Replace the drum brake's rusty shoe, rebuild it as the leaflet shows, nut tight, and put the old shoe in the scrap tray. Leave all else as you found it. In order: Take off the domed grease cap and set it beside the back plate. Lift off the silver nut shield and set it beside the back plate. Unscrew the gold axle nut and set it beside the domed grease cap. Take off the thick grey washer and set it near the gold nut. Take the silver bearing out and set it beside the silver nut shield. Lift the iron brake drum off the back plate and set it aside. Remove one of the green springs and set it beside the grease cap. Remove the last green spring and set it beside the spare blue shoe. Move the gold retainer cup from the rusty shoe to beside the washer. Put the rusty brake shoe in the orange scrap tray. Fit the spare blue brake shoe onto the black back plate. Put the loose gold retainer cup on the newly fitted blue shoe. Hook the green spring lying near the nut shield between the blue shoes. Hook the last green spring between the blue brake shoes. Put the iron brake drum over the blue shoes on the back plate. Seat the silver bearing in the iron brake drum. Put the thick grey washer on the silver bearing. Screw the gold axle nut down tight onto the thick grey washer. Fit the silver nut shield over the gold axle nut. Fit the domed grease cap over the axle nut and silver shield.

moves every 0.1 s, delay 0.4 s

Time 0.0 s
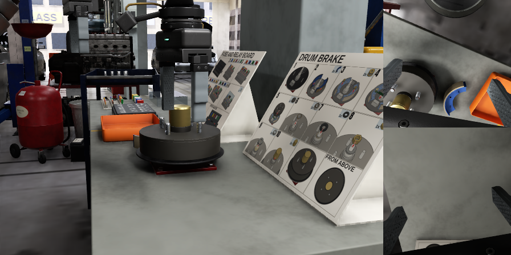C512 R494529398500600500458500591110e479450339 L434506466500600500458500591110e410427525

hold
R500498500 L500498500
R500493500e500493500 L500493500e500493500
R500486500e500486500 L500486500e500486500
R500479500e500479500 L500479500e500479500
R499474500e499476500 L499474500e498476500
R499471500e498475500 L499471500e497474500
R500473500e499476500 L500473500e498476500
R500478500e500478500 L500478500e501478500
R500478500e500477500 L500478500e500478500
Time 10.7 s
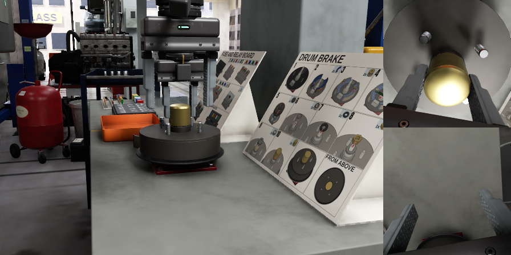C512 R493525393500600500403500474080e486427339 L491542467500600500597500526050e462446514

L478497512
L466511519
L458519523e494509531
L454525525e494514530
L455528524e494517528
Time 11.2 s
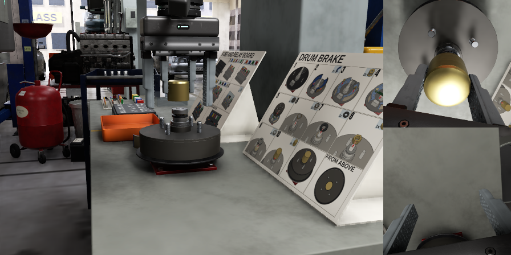C512 R493525393500600500403500474080e486427339 L489528468500600500597500526050e460437517

R500500500 L458533522
L461538520
L468542517
L473546515
L482545510
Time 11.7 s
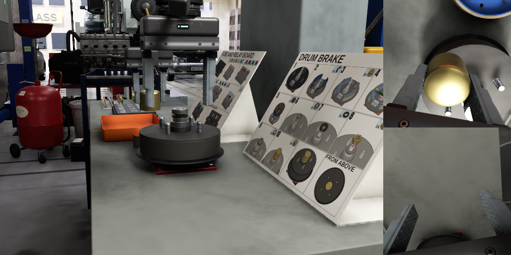C512 R493525393500600500403500474080e486427339 L470537478501600500597500526050e457442532

L490540505e499534501
L497530502e500522499
L499520500
L500510500
L499505500
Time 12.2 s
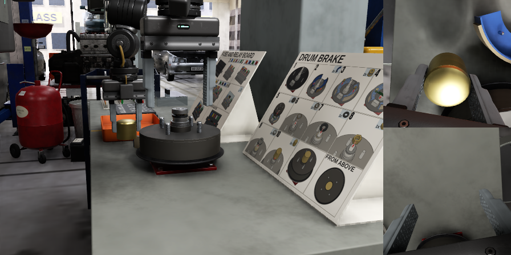C512 R493525393500600500403500474080e486427339 L455558486500600500597500526050e456459540

hold
L500501500500500500518
hold
hold
hold
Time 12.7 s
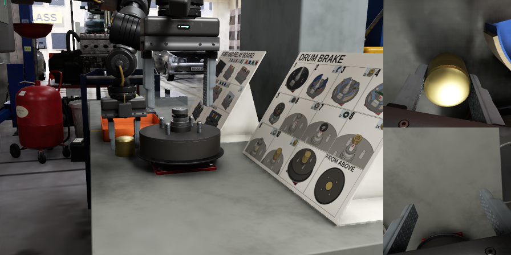C512 R493525393500600500403500474080e486427339 L454567486500600500597500526050e456467539

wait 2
L500496500
L500491500
L500477500
L501462500
L505449497
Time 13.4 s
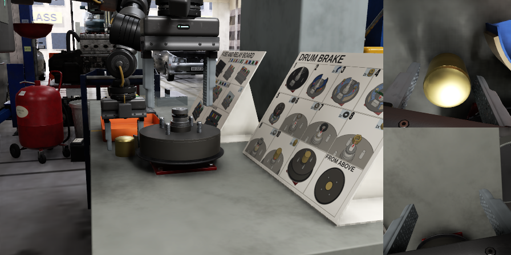C512 R493525393500600500403500474080e486427339 L454567486500600500597500526068e456467539

L511445494500501500484
L522448488e499454490
L532455483
L542466477
L548477473
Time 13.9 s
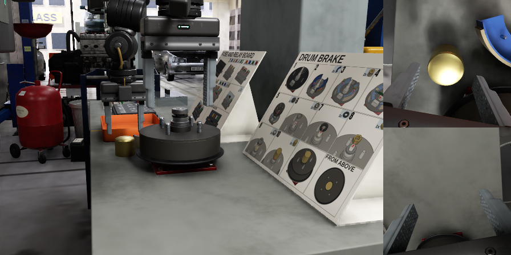C512 R493525393500600500403500474080e486427339 L455554486500600500597500526068e456456540

L552490471
L552498472
L545506476
L535511482
L520515490
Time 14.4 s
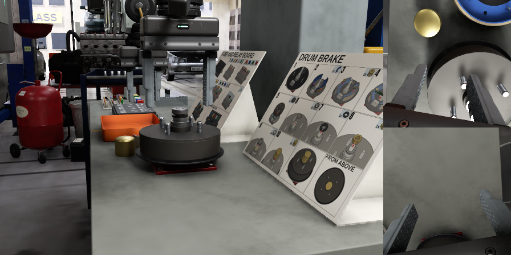C512 R493525393500600500403500474080e486427339 L471534478500600500597500525052e457440531

L508515496
L501511500e502505495
L500507501
hold
hold
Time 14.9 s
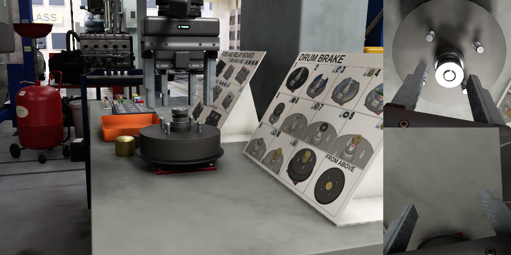C512 R493525393500600500403500474080e486427339 L490537467499600500597501525052e462444516

hold
L500500500500500500460
L499500500500500500460
L499500500500500500460
L500500500500500500490
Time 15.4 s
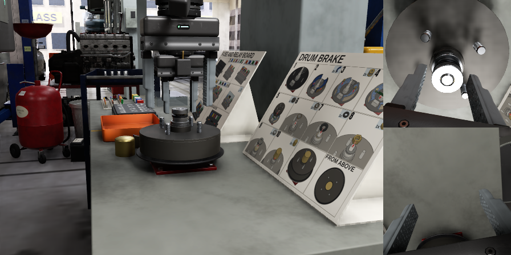C512 R493525393500600500403500474080e486427340 L491540467500600500597500525052e462445515

L500500500500500500490
L500500500500500500490
hold
hold
hold
hold
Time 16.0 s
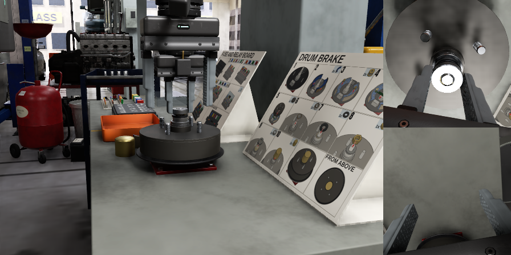C512 R493525393500600500403500474080e486427339 L491540467500600500597500525037e462445515

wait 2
L500496501
L500492501
L500484501
L500480505
L504485519
L509496534
L512511547
L514521554
L513531553e495517527
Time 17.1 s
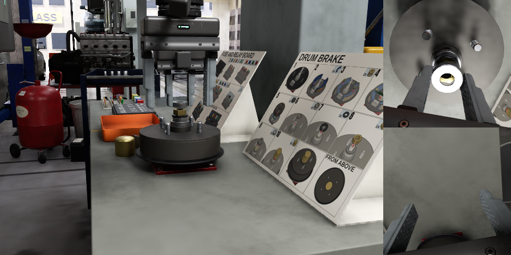C512 R493525393500600500403500474080e486427339 L491535467500600500597500525037e461442516

L512537547
L509546537
L507551529
L505553519
L503549511
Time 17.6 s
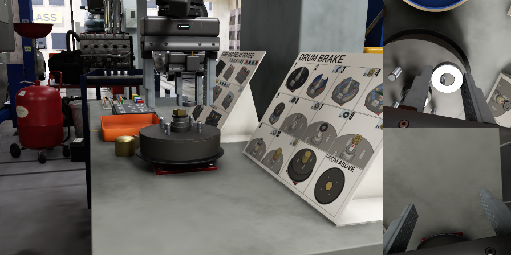C512 R493525393500600500403500474080e486427339 L497540489500600500597500525037e459445529

L501538504
L500525501
L500513500
L500506500
hold
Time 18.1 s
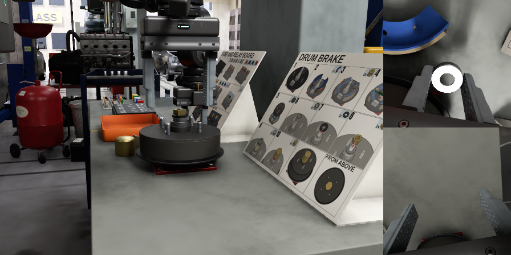C512 R493525393500600500403500474080e486427339 L500564502500600500597501525037e458461533

L500501499500500500515
hold
hold
hold
hold
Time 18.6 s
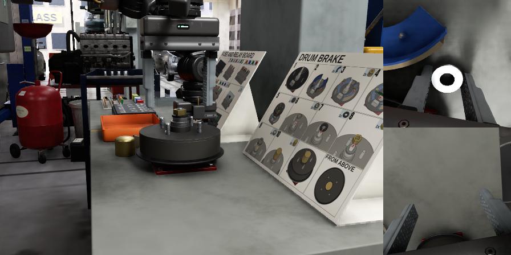C512 R493525393500600500403500474080e486427339 L500571502500600500597500525037e459467532

hold
L499497500
L499491500e501491501
L500478500500501500500e500481503
L500464498500505500500e500471505
L498453494500518500500e498461504
L497449489500533500490e498455499
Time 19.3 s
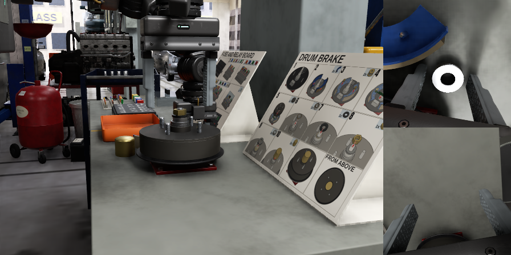C512 R493525393500600500403500474080e486427339 L500571502500600500597500525052e459467532

L496454485500545500500e499456491
L496461482500552500500
L494471482501555500500
L495476481500556500500
L495481482500556501500e500481486
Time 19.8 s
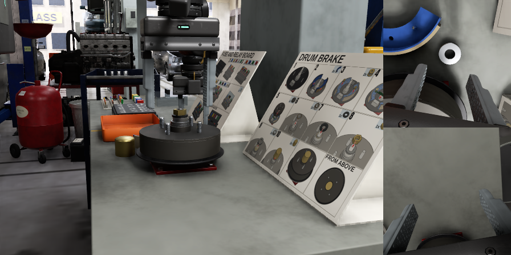C512 R493525393500600500403500474080e486427339 L499551499501600500600499495052e458452533

L495484482500556501500e500484486
L495486481500556500500
L495488481500556500500e500487485
L495489481500556500500e500490487
L495491482500556500500e499487485
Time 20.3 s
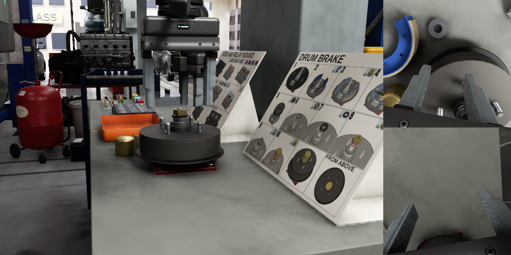C512 R493525393500600500403500474080e486427339 L497539490500600500557500417042e458436527

L495492482500555500500e499487483
L495493482500556500500e500491485
L495494481500556500500e500493485
L495495481500556500500e500492484
L495497482500555500500e500495485
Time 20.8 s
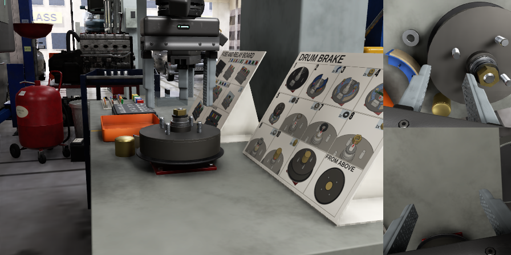C512 R493525393500600500403500474080e486427340 L494533481500600500466500406042e457430520

L495498482500555500500e500496485
L495499484500550500500e501500489
L496500486500543500500e502501490
L498504490500529500500
L499507495500516500500
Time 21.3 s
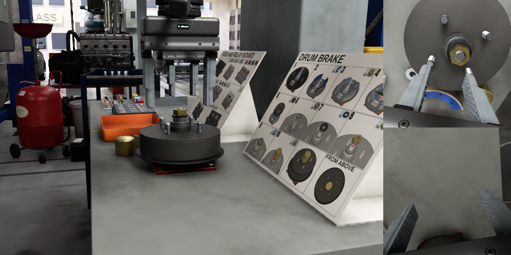C512 R493525393500600500403500474080e486427339 L492531472500600500404500472042e457425512

L499506498500507500500
L499504500e502506502
hold
hold
hold
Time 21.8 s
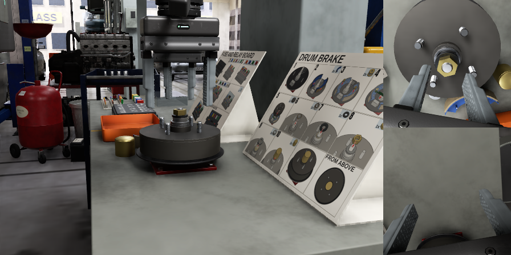C512 R493525393500600500403500474080e486427339 L491532467500600500403500525042e458426507

hold
L500502500
L500505500
L501511500
L501516500500499501500
L500517500
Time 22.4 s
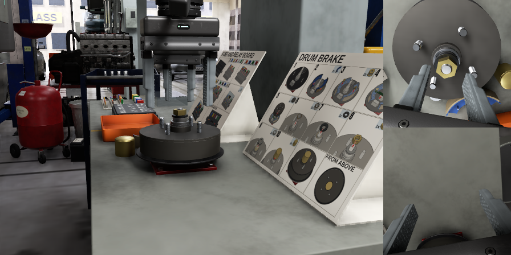C512 R493525393500600500403500474080e486427339 L491533467500600500404500527042e458427508

L500513500e504515503
L500507500e503512506
L500504500e502510507
hold
hold
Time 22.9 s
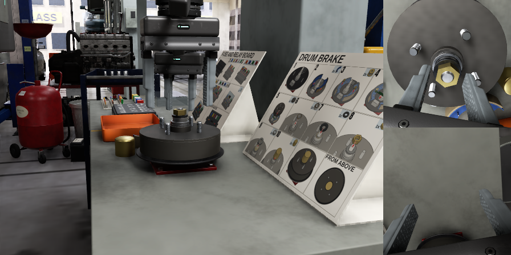C512 R493525393500600500403500474080e486427339 L491539467499600500403499526042e460432507

L500499500
L500499500500500500460
L500499500500500500460
L500500500500500499460
L499500500500500499469
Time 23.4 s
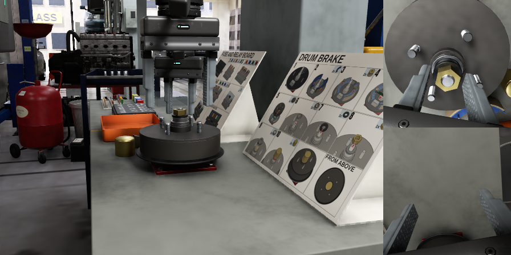C512 R493525393500600500403500474080e486427339 L491541467499600500403499526042e461436509

hold
hold
hold
hold
L500500500500491500500
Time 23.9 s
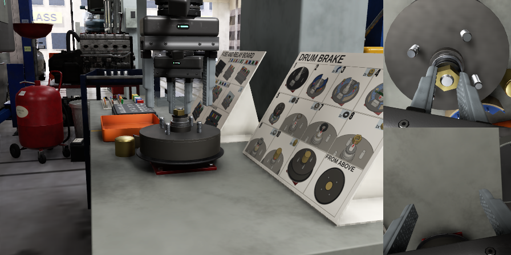C512 R493525393500600500403500474080e486427339 L491540467500600500403499526026e461436509

L500500500500479500500
L500500500500462500500
L500500500500448500500
L500500500500440499500
L500500500500438499500
L500500500500438499500
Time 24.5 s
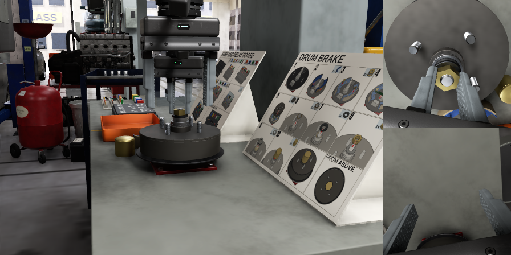C512 R493525393500600500403500474080e486427339 L491540467499600500400499509026e461436509

L500500500500439499500
L500500500500438500500
L500500500500438500500e501510503
L500500500500438499500e500501500
L500500500500438499500e500499499
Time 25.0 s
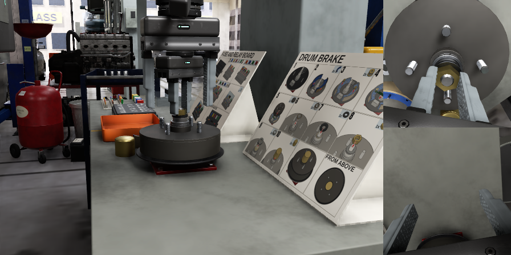C512 R493525393500600500403500474080e486427339 L491540467500600500438500422026e462444514

L500500500500439500500e500499499
L500500500500438500500e500500500
L500500500500438500500e500499498
L500500500500438500500e500501500
L500500500500438500500e500499499
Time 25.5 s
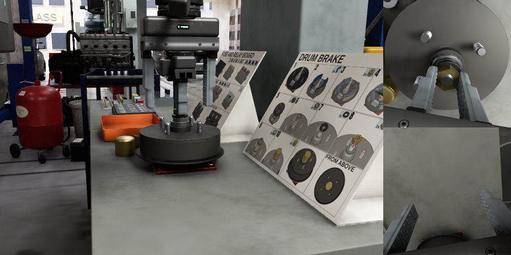C512 R493525393500600500403500474080e486427339 L491540467500600500536500407026e462447516

L500500500500438500500e500498498
L500500500500439500500e500499499
L500500500500439500500e500499499
L500500500500439500500e500500500
L501500500500439500500e500499499
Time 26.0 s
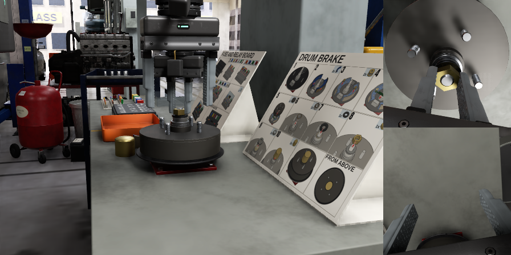C512 R493525393500600500403500474080e486427339 L491540467500600500599500484026e462447516

L501500500500438500500e500501500
L501500500500441500500
L501500500500454500500
L501500500500468500500
L501500500500484500500
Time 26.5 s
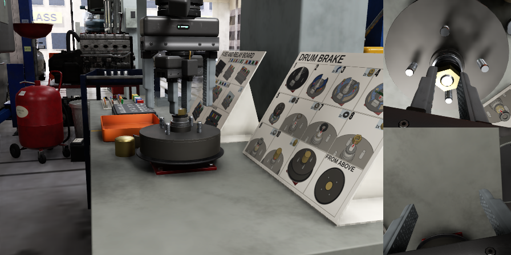C512 R493525393500600500403500474080e486427339 L491540467500600500565500576026e462447515

hold
hold
hold
L501500500500500500513
hold
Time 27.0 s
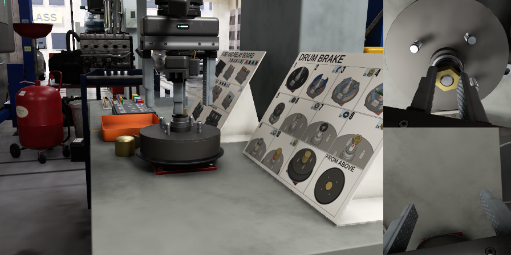C512 R493525393500600500403500474080e486427339 L491540467500600500511500599026e462450516

hold
hold
L499500500500506500500
L499500500500515500500
L499500500500531500500e499490498
L500500500500548500500
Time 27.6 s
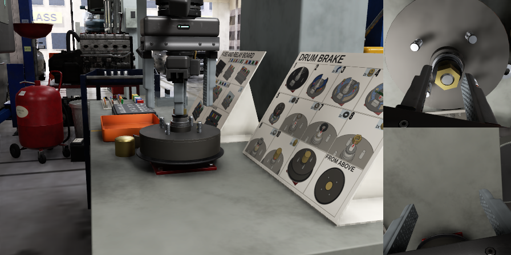C512 R493525393500600500403500474080e486427339 L491540467500600500510500599039e462450516

L500499500500561500500
L500499500500566500500e499485493
L500500500500567500500
L500500500500566500500e498482492
L499500500500566500500
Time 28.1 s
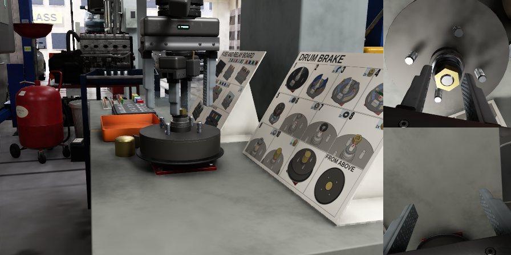C512 R493525393500600500403500474080e486427339 L491540467500600500555500583039e462447515

L500499500500567500500
L500500500500566500500e497484490
L500500500500566500500
L499500500500566500500e498492495
L500499500500567500500e500500501
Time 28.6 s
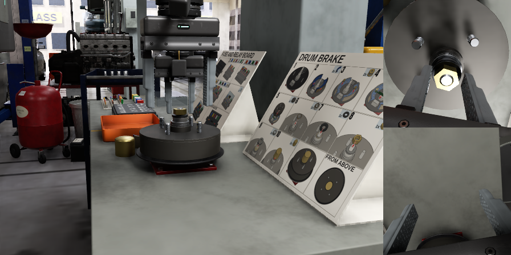C512 R493525393500600500403500474080e486427339 L491540467500600500599500487039e461439511

L500500500500566500500
L500500501500566500500e500499500
L499500500500566500500e500501502
L500499500500566500500e500501502
L500500500500566500500e500500500
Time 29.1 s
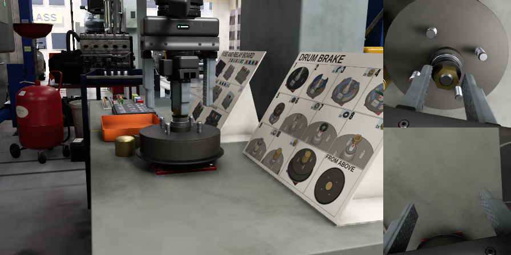C512 R493525393500600500403500474080e486427339 L491540467500600500532500405039e460435508

L500500500500566500500e500501501
L499500500500567500500e500501501
L500500501500567500500e500501501
L500500501500567500500e500499499
L500500500500566500500e500499499
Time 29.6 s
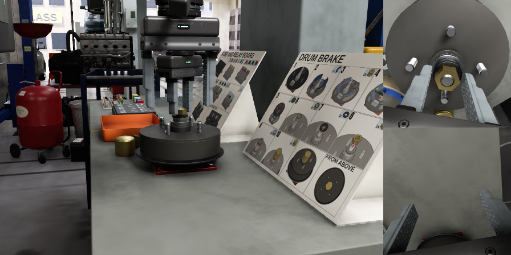C512 R493525393500600500403500474080e486427339 L491540467500600500430500429039e460434508

L500500500500557500500e501503501
L500500500500543500500
L500500500500525500461
L500499500500511500500
hold
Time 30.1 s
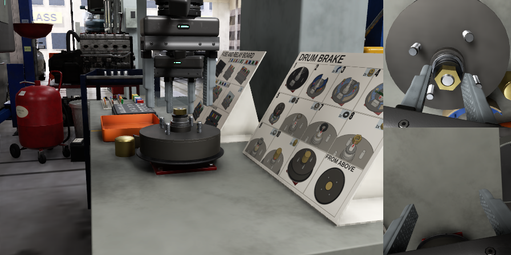C512 R493525393500600500403500474080e486427339 L491540467500600500405500531039e460434508

hold
L500500499500500500500
hold
L500500499500495500500
L500500499500485500500
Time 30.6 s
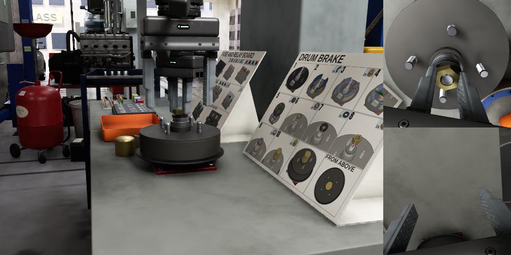C512 R493525393500600500403500474080e486427339 L491540467500600500419500559026e460434508

L500500499500469500500
L500500499500452500500
L500500499500439500500
L500500499500434500500
L500500499500433500500
L501500499500433500500
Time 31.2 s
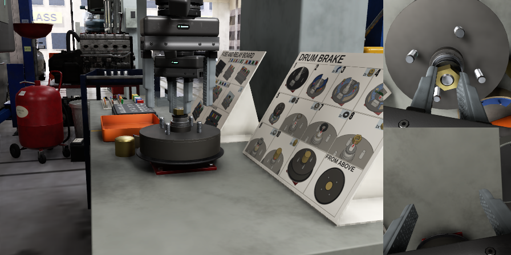C512 R493525393500600500403500474080e486427340 L491540467500600500407500536026e461435509

L501500499500433500500
L501500499500433500500
L501500500500432500500e500506504
L501500500500433500500
L501500500500432500500e500498499
